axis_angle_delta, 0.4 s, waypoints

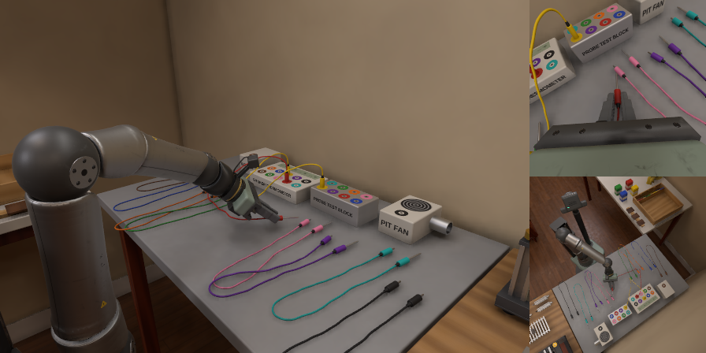R 490 -71 38, 59 -44 -67, -68 -72 -12, 12. Base. Camera -184 -533 469, 76 54 -37, 57 -82 -3

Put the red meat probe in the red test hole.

position: -1.1 0.1 5.7; rotation: 0.96 -0.01 -0.28 43.0; gripper: 0.0
base: 0.0 0.0 0.0
